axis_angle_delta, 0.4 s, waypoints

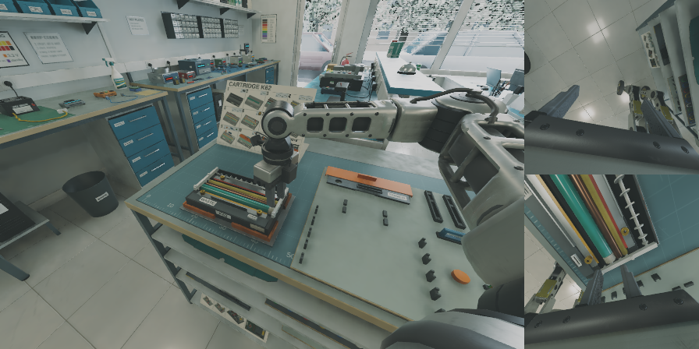R 422 -218 93, -2 -1 -100, 40 -92 0, 32. L 334 390 221, 0 0 -100, 0 -100 0, 110. Base. Head -25 37. Camera 119 -37 433, 72 -34 -60, -42 -91 0

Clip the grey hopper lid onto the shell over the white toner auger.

right position: -0.9 -9.9 0.1; rotation: 0.00 -0.02 -1.00 21.7; gripper: 4.9
left position: 0.0 0.0 0.0
base: 0.0 0.0 0.0
